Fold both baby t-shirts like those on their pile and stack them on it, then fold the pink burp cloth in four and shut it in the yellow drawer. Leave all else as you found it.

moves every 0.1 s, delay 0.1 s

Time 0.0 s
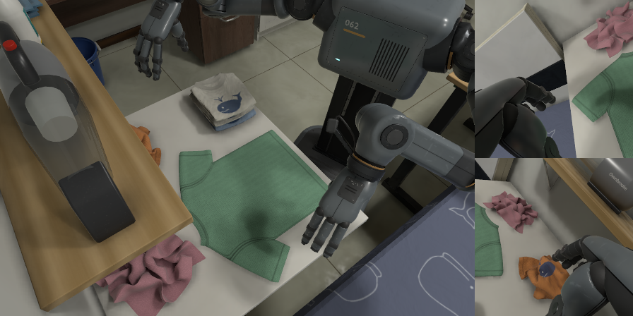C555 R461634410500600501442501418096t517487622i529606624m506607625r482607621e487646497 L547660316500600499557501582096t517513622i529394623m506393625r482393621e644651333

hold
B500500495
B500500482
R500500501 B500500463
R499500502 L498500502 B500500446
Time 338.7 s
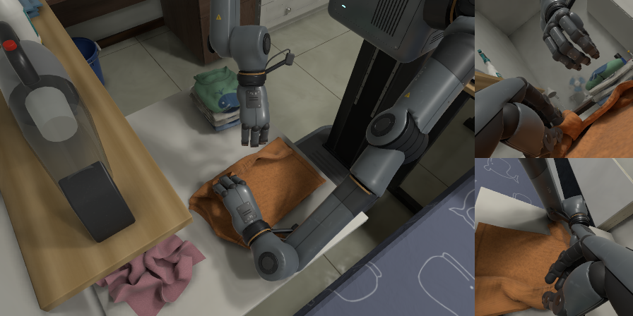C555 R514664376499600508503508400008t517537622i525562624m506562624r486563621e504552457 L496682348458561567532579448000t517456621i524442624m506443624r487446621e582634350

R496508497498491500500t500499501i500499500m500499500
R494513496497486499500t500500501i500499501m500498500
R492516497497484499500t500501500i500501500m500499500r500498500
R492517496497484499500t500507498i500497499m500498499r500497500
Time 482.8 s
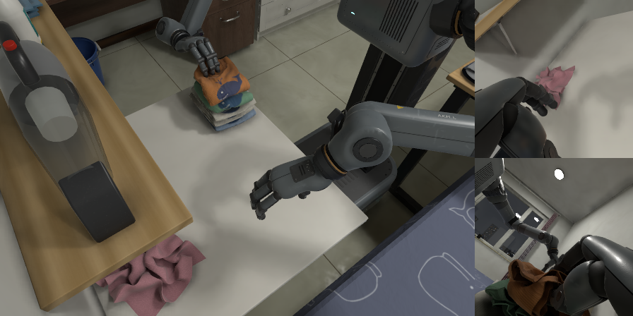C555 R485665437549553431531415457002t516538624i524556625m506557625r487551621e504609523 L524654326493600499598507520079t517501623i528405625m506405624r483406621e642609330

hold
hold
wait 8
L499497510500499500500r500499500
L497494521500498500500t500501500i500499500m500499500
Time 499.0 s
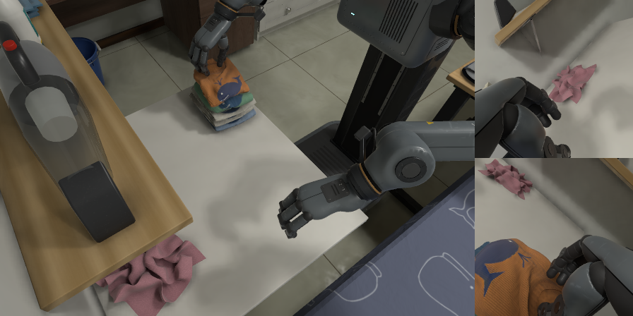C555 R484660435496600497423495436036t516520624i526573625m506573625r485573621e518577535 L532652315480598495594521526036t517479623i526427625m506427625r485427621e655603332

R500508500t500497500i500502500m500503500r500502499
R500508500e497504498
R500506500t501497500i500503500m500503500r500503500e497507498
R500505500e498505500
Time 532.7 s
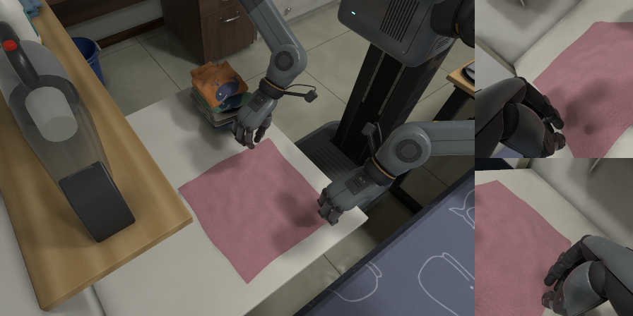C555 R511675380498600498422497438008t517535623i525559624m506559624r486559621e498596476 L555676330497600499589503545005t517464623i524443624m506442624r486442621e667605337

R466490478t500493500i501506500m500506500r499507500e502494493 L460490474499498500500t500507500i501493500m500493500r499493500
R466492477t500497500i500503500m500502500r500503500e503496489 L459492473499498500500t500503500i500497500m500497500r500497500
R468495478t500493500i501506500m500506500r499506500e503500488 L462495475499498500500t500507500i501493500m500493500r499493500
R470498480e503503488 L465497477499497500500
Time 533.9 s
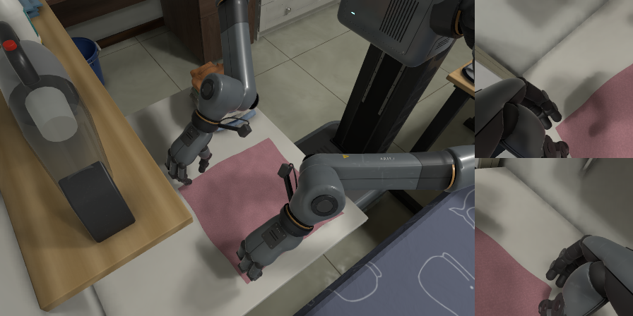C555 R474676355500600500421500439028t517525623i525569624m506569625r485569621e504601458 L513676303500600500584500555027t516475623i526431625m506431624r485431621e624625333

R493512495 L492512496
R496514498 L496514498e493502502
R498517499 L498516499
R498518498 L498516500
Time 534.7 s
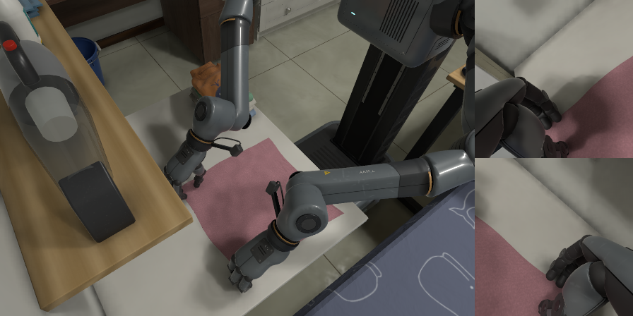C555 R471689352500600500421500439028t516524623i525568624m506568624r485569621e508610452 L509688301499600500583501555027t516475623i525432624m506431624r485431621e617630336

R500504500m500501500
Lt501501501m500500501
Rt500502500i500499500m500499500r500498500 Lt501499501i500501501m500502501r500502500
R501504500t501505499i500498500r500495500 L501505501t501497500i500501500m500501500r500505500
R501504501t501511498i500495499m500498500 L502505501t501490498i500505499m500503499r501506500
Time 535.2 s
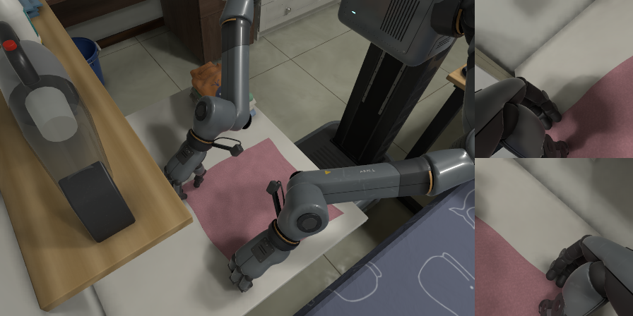C555 R471689353500600499421500439027t516525623i525568624m506569624r485568621e509610452 L509688301499600500583501555026t516475624i526431625m506432625r485431621e617630336

R502504501t502516496i499493498m500496499 L502505501t502484496i499509498m500504499r500505500
R502504502i499493498r500498500 L502505501t501486496m500504499
Rt501508498m500497500r500498500 L503504502t501491497i500506498m500503499r500502500
R502503502i500497500m500498500r500497500 Lt500495499i500504499m500503500r500502500
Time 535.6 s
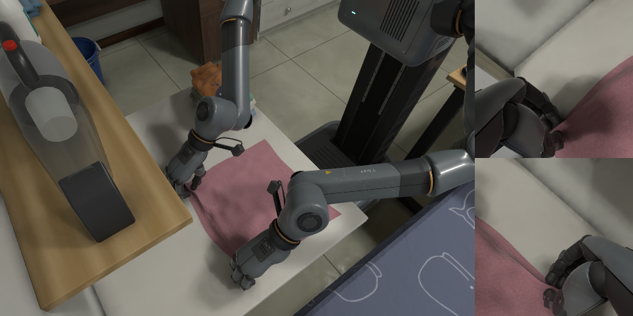C555 R471689353500600499421499439008t518539620i525562623m506564623r486564621e508610452 L509688302499600500583501555007t518461620i525439623m506436623r486437621e618630336

R502502502t500503500i500497500m500498500 L503503501r500502500
R502502502r500498500 L503503501i500502500r500502500
R502502502t500503499i500497499m500498500r500498500 L503503501t500497499i500503499m500502500r500503500
R502502502m500497500r500497500 L503503501i500504499
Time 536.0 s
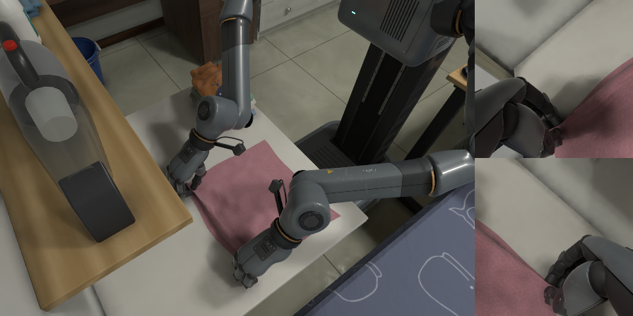C555 R472689353500600499421499439002t518542620i525559623m506562623r486561621e508610453 L510688302499600500583501555001t518457620i525441623m506439623r486440621e619630336

R502503502t500503499i500497499 L503503501m500502500
R502502502 L503503501t500496499r500501500
Rt500504499i500496500m500498500
Li500504499m500502500r500501500
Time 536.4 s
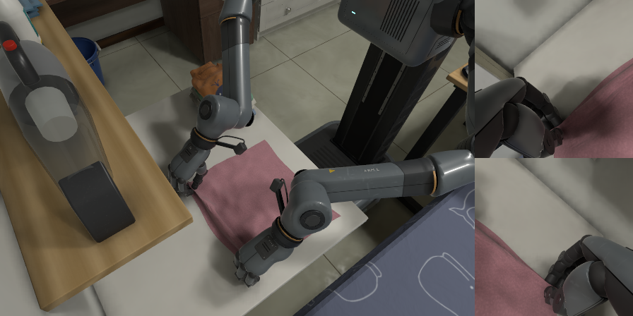C555 R473689354500600499421499439001t518542620i525559623m506560623r486558621e507610454 L511688303499600500583501555000t518457620i525441623m506440623r486442621e620630336

Rt500505499m500498500r500499500 Li500505499
Ri500495499m500498500r500498500
Rt500506498 Lt500495499r500501500
Ri500494498m500497499r500498500 Li500505499m500502500
Rt500507498
Rm500497499 L502504500t500494498i499506499m500503500r500501500
Lm500503499r500502500
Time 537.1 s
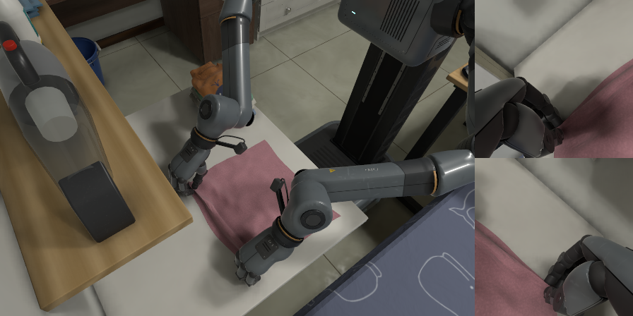C555 R473689354500600499421499439000t518542621i525558624m506559623r487555621e507610454 L511688303499600500583501555000t518457621i525442624m506441624r487444621e620630336

Lt501493498i499507498m500504499
Rm500496499 Lt501492497
Lr500501500
Rr500499500 Li499507498
Ri499493498
hold
Rt500507497 L501504500
R501500501t500508497 L501501500m500504499
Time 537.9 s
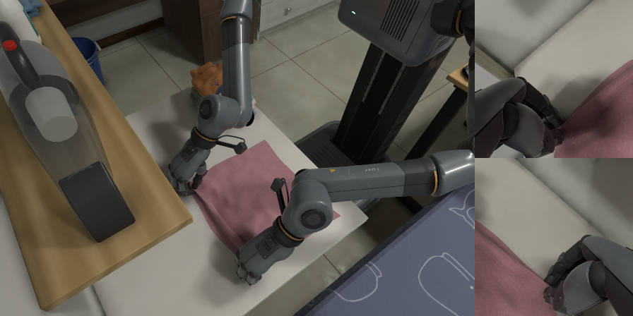C555 R473689354500600499421499439000t518542621i525558624m506559624r487554621e507609454 L511688303499600500583501555000t518458621i524442624m506442624r487446621e620630336

R501496501 L501497500
R500492500500500501500 L501493500499500500500r500501500
R501489500499500502500m500496499 L501489501499500502500t501491497i499508498
R502488501498500502500 L502488502499500502500
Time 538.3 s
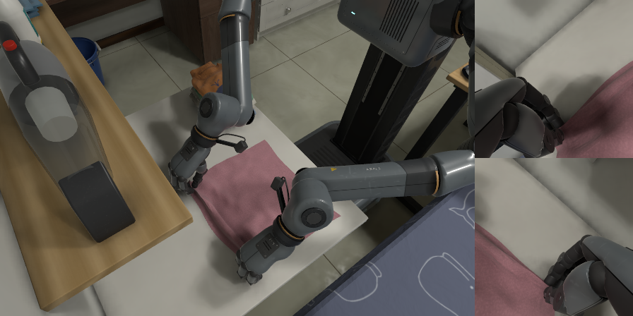C555 R473687354499600499421499439000t518542621i524558624m506559624r487554621e507608455 L511686303499600499583501555000t518458621i524442624m506443624r487447621e621630335

R502488502498500502500 L502489502498500502500i499508497
R502489503498500502500i499493498r500499500 L502490502498500503500t501489497m500504499r500501500
R504490503498500503500 L503490502498500503500t501489496m500504498
R504491503498500503500 L504491502498500503500i499509497
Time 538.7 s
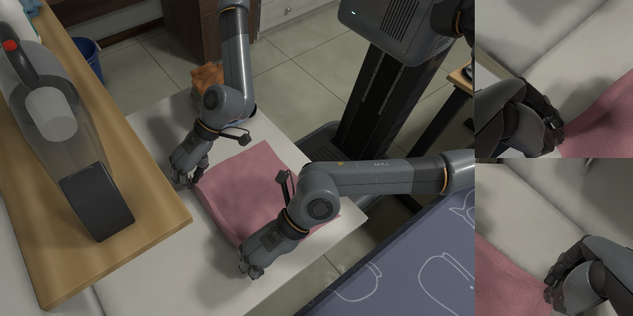C555 R474682355496600496421494439000t518542621i524558624m506558624r487554621e505606457 L512681304495600497583506555000t518458622i524442625m506443625r487447621e624629335

R504492503498500503500m500496498 L504491503498500504500m500505498r500501500
R504492503497500504500t500509497i499493497e496494505 L504493503498500504500
R504493503497500503500 L504494502498500503500e510500499
R503496502 L502496502e505497499
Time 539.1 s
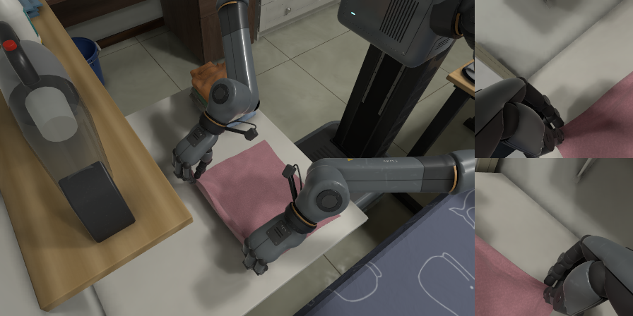C555 R475678356490599492422487439000t518542621i524558624m506558624r487553621e503604461 L513678305490599493583512555000t518458622i524442625m506443625r487448621e629629334

hold
R501502500500500500500 L500501500500500500500
hold
R500500500 L501500500
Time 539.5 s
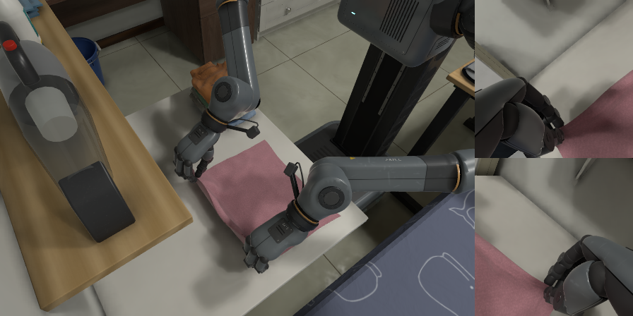C555 R476678356490599491422486440000t518542621i525558624m506558624r487553621e503603461 L513677305489599493583514555000t518458622i524442625m506443625r487449621e630628334

hold
hold
hold
hold
R503494503499500502500 L503494502498500502500
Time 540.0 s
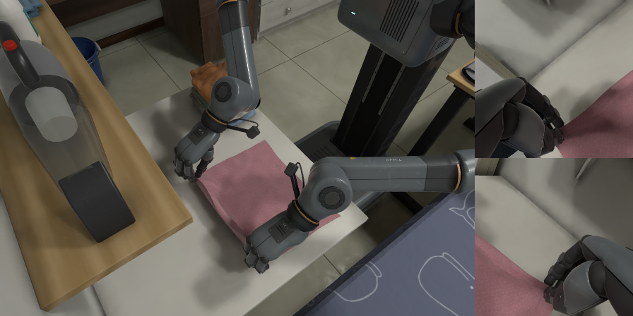C555 R476678356490599491422487440000t518542621i525558624m506558624r487553621e503603461 L514677305489599493583514555000t518458622i524442625m506443625r487449621e630628334

R507488506497500504500 L507488504497500504500
R509484507496500505500 L510484507497500505500
R510484508496500506500 L510484508496500506500
R511485509495500506500 L511486508496500507500
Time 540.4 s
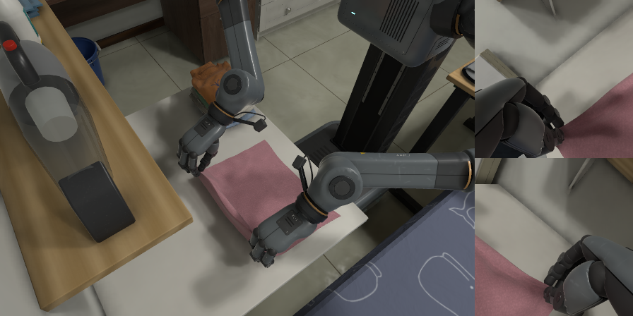C555 R478673358484598487423479440000t518542621i525558624m506558624r487553621e501601465 L517672307483598488582521554000t518458622i524442625m506443625r487449621e635628333

R513487509495500506500 L513487508496500507500
R514489511495500507500 L515489510495500507500
R516491512495500508500 L517491512495500508500
R519493514494500508500e496499511 L519492514495500508500
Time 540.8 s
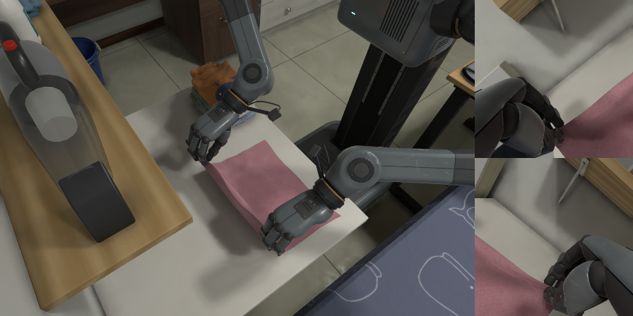C555 R483667362475595481425468442000t518542621i525558624m506558624r487553621e500600471 L521667310474595482579532552000t518458622i524442625m506443625r487449621e645628334

R520494515494500508500e498500509 L521493515495500508500
R521496516494500508500e498503508 L521495515494500509500e529504509
R522498516494501508500 L522498515494500509500
R522501515493501508500 L522501516494500509500
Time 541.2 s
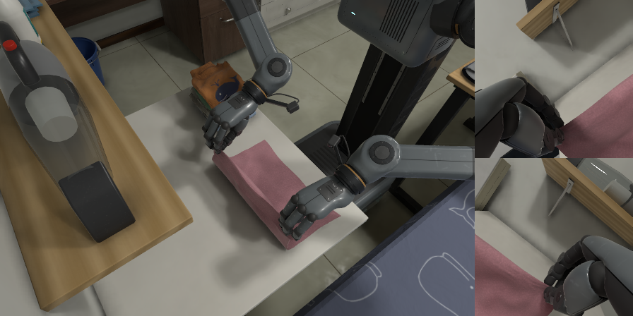C555 R492664369462588471431452446000t518542621i525558624m506558624r487553621e498601475 L531664317460588473573548549000t518458622i524442625m506443624r487449621e657630338

R522506516494500508500 L522505516495500509500
R522508516494500508500e501512498 L522508516495500509500
R522510515494500508500e502513495 L521510515494500509500
R521511514494500508500e502514495 L520511514495500508500
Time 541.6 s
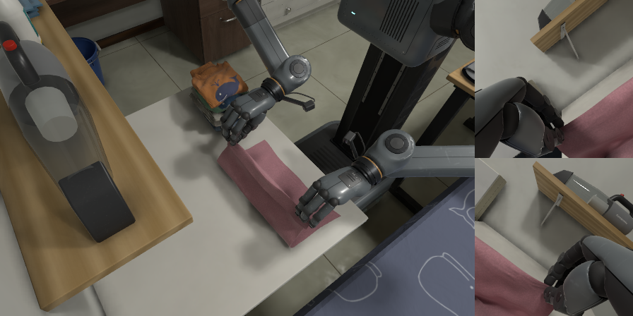C555 R502666375452579463437439452000t518542621i525558624m506558624r487553621e498606476 L540665324449579466566561544000t518458622i524442625m506443624r487449621e669636346

R518511513495500507500 L518512512496500507500
R516512512496500505500 L516513511496500506500e517518527
R514514511497500505500 L515514510496500505500e515516526
R512515509497500504500 L513514509497500505500e512515526
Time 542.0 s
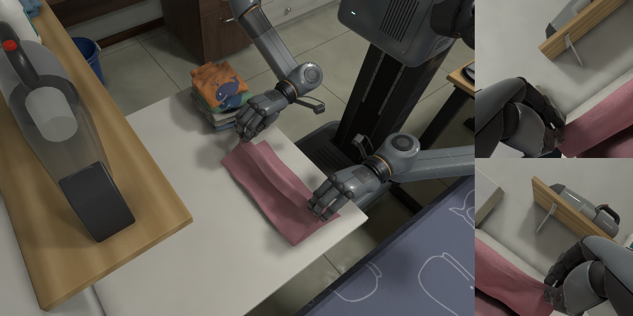C555 R509671381445571457443430456000t518542621i525558624m506558624r487553621e499612474 L547670329442571461560570539000t518458622i524442625m506443624r487449621e678645358

R510514508497500504500 L511514508498500504500
R509514507498500503500 L510514506498500503500
R508512506498500502500 L508513506498500502500
R505508503 L505508503
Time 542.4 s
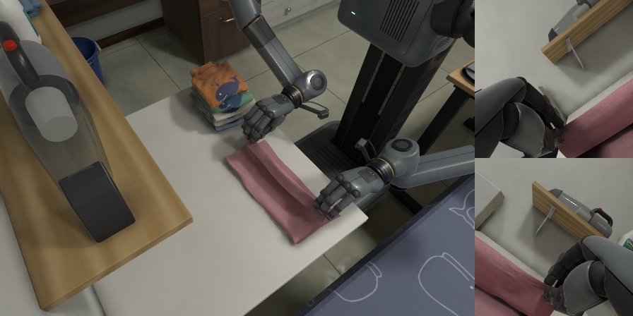C555 R514677384441567454447425459000t518542621i525558624m506558624r487553621e501618472 L552676332438567459556575537000t518458622i524442625m506443624r487449621e683650368

hold
R500500500 L500500500
hold
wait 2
L500499500500500501500
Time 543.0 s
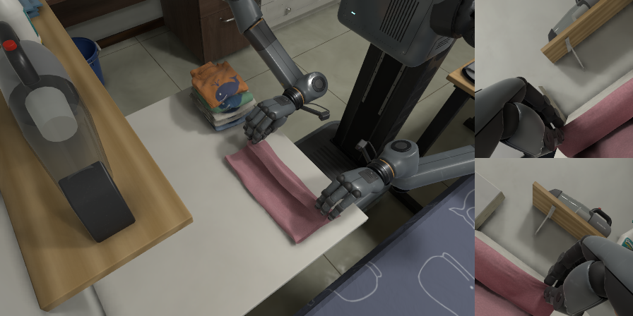C555 R515678384441566454448425460000t518542621i525558624m506558624r487553621e502621472 L553678333438566458555575536000t518458622i524442625m506443624r487449621e684651370

R500499500 L500499499
L500499499
hold
R500500500500500501500
hold
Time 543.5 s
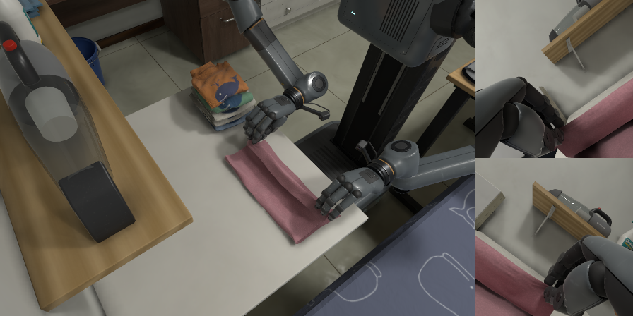C555 R515678384441566454448425460000t518542621i525558624m506558624r487553621e502620472 L553677332437566459555575536000t518458622i524442625m506443624r487449621e684651371

hold
R502502502 L502502502
R505505504 L505505504
R507508505501500499500 L506507505500500499500
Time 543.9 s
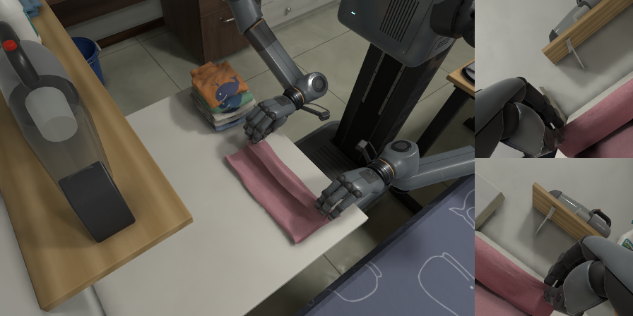C555 R515678384440566454448424460000t518542621i525558624m506558624r487553621e502621472 L553677332437566458555575536000t518458622i524442625m506443624r487449621e684651371

R507509504e502504497 L507508504501500498500
R506510504501500498500e502504497 L506509504
R505510504501501498500 L506510504501500499500
R504510504501500498500 L505510504501500498500
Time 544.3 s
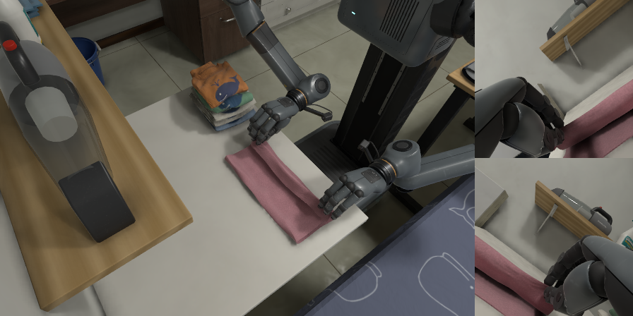C555 R517681386441567454447425459000t518542621i525558624m506558624r487553621e503623471 L555680334438567459556574537000t518458622i524442625m506443624r487449621e686650372

R503509503502500498500 L503509503502500497500
R502506502 L502506501
R501502500 L501503500
hold
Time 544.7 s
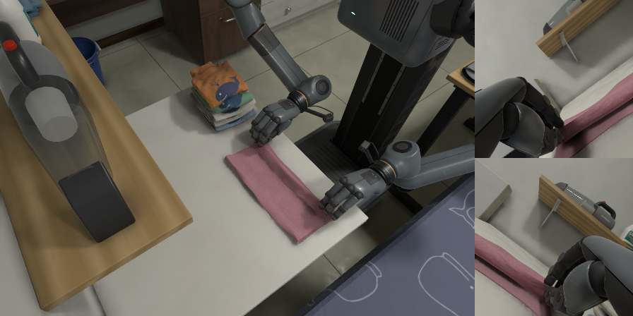C555 R519686388443570456445428457000t518542621i525558624m506558624r487553621e503625471 L557685336440570460558572538000t518458622i524442625m506443624r487449621e687650373

hold
R500499500 L500498501
R500498500t500507498i499493498m500496499 L500497501t500492497i499507497m500503498r500499500
R500497500t500503499i500496499m500498499r500502500 L500498500t499501500i500502499m500499500r499494500
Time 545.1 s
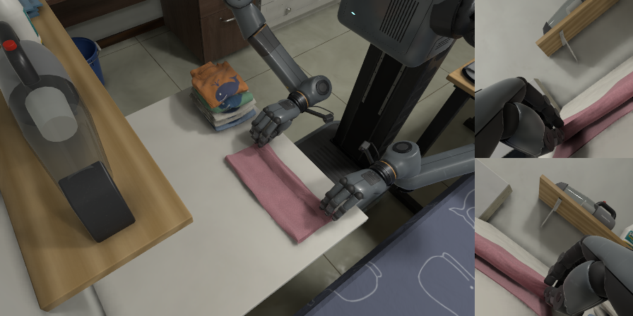C555 R519686388443570456445428457000t518542621i525558624m506558624r487553621e503625471 L557685336440570460558572538000t518458622i524442625m506443624r487449621e687650374

R500497500t499496501i500500499m500501500r499506500 L500498499t499507501i500499500m500498500r499492500
Rt499489502i500505500m500505500r499508500 L500498500t499512502i501494500m500494500r499490500
R500498501t499491502i500504501m500503500 L500498501t499508501i500496500m500497500r500496500
Rt500490501i501506501m500505500r499506500 Lt500507500i501494500m500495500r500495500
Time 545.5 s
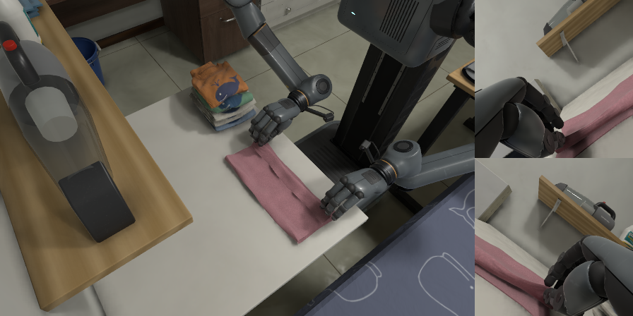C555 R519685387443570456445428457005t517538623i525559624m506560624r486559621e503625471 L557684336440570460558572539007t517464623i525441625m506441624r486440621e687650373

Rt500495500 L500499500t500504500i500497500r500496500
hold
hold
hold
